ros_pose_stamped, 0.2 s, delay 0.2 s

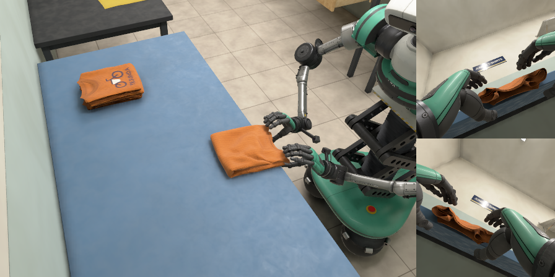R 597 -56 792, 96 27 -9, 9 1 100, 73, tips 15 3 124, 21 91 125, 4 90 126, -12 91 121, -28 91 109. L 602 71 799, 93 -35 -10, -10 1 -100, 72, tips 15 -3 124, 21 -90 126, 4 -90 125, -12 -91 122, -28 -93 108. Base. Camera 1128 727 1753, -23 -64 -73, -94 35 0
right_pose: {position: {x: 0.5967, y: -0.0562, z: 0.7916}, orientation: {x: 0.452, y: 0.585, z: 0.540, w: 0.403}}
right_gripper: {position: 0.0726}
right_thumb: {thumb_x: 0.0149, thumb_y: 0.0031, thumb_z: 0.1242}
right_index: {index_x: 0.0209, index_y: 0.0908, index_z: 0.1254}
right_middle: {middle_x: 0.0042, middle_y: 0.0904, middle_z: 0.1256}
right_ring: {ring_x: -0.0123, ring_y: 0.0914, ring_z: 0.1214}
right_little: {little_x: -0.0276, little_y: 0.0912, little_z: 0.1085}
left_pose: {position: {x: 0.6017, y: 0.0710, z: 0.7985}, orientation: {x: -0.429, y: 0.603, z: -0.557, w: 0.377}}
left_gripper: {position: 0.0720}
left_thumb: {thumb_x: 0.0149, thumb_y: -0.0033, thumb_z: 0.1243}
left_index: {index_x: 0.0212, index_y: -0.0902, index_z: 0.1257}
left_middle: {middle_x: 0.0039, middle_y: -0.0904, middle_z: 0.1252}
left_ring: {ring_x: -0.0123, ring_y: -0.0910, ring_z: 0.1217}
left_little: {little_x: -0.0280, little_y: -0.0928, little_z: 0.1080}
base: {forward: 0.0000, left: 0.0000, turn_left: 0.000}

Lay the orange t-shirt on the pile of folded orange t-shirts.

right_pose: {position: {x: 0.6042, y: -0.0567, z: 0.7922}, orientation: {x: 0.452, y: 0.583, z: 0.540, w: 0.404}}
right_gripper: {position: 0.0725}
right_thumb: {thumb_x: 0.0149, thumb_y: 0.0030, thumb_z: 0.1242}
right_index: {index_x: 0.0209, index_y: 0.0910, index_z: 0.1254}
right_middle: {middle_x: 0.0042, middle_y: 0.0906, middle_z: 0.1256}
right_ring: {ring_x: -0.0123, ring_y: 0.0908, ring_z: 0.1213}
right_little: {little_x: -0.0279, little_y: 0.0929, little_z: 0.1084}
left_pose: {position: {x: 0.6096, y: 0.0714, z: 0.7992}, orientation: {x: -0.429, y: 0.599, z: -0.559, w: 0.381}}
left_thumb: {thumb_x: 0.0150, thumb_y: -0.0030, thumb_z: 0.1243}
left_index: {index_x: 0.0212, index_y: -0.0901, index_z: 0.1256}
left_middle: {middle_x: 0.0039, middle_y: -0.0903, middle_z: 0.1258}
left_ring: {ring_x: -0.0123, ring_y: -0.0912, ring_z: 0.1217}
left_little: {little_x: -0.0279, little_y: -0.0928, little_z: 0.1080}
base: {forward: 0.0001, left: 0.0000, turn_left: 0.000}
